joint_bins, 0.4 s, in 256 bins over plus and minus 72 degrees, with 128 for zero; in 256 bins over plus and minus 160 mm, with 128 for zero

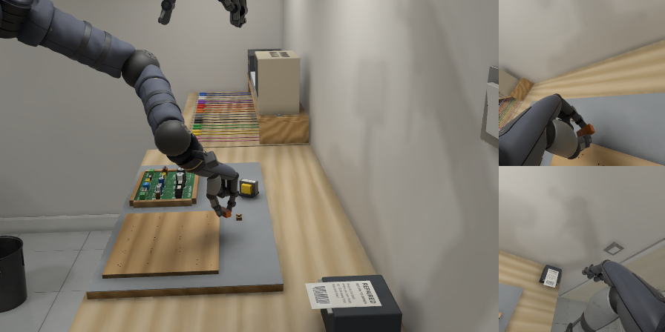R joints 104 12 -74 82 -114 96 -115, 591 13 528, 0 0 -100, 100 0 0, 96, tips 15 -12 123, 21 106 124, 4 106 125, -13 107 122, -28 104 102. L joints 50 43 -82 97 22 -92 116, 521 290 89, 2 6 -100, -56 -83 -6, 2, tips 15 -34 124, 16 -59 125, 6 -44 68, -10 -40 60, -21 -39 54. Torso joints 832. Camera 878 -753 585, -26 91 -34, 96 27 -2

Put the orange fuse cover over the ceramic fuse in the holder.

128 128 128 128 128 128 128 255 128 128 128 128 128 128 128 128 128 128 128 128 128 128 128 117 157 121 156 109 140 128 0 128 128 128 128 128 128 128 128 127 128 127 128 128 128 128 128
